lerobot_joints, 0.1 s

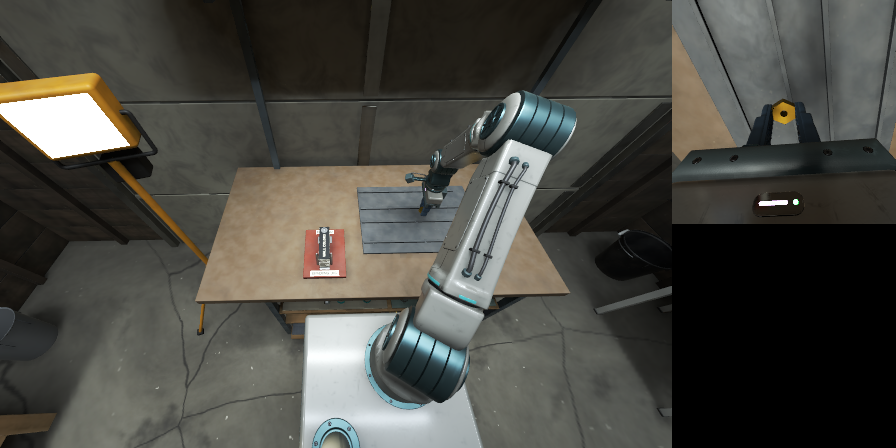R joints 31 47 14 97 -17 37 -90, 564 -195 97, 1 0 -100, 99 -14 1, 26. Torso joints 553. Base. Camera -4 148 795, 59 -2 -81, -3 -100 0
{"j1.pos": 31.2, "j2.pos": 47.1, "j3.pos": 13.9, "j4.pos": 97.4, "j5.pos": -16.9, "j6.pos": 37.2, "j7.pos": -90.3, "grip.pos": 24, "t1.pos": 553.5, "forward.pos": 0.0, "left.pos": 0.0, "turn_left.pos": 0.0}

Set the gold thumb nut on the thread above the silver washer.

{"j1.pos": 29.8, "j2.pos": 44.2, "j3.pos": 18.9, "j4.pos": 104.0, "j5.pos": -22.8, "j6.pos": 35.2, "j7.pos": -100.8, "grip.pos": 0, "t1.pos": 553.5, "forward.pos": 0.0, "left.pos": 0.0, "turn_left.pos": 0.0}
